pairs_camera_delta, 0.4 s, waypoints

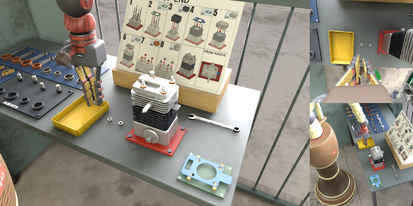R -174 -14 687, 1 79 61, 93 22 -30, 11. Camera 542, -1 -78 -62

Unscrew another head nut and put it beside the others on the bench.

position x=+1 y=+57 z=+43 rotation rx=+0.7 ry=+3.5 rz=+2.8 grip=-3
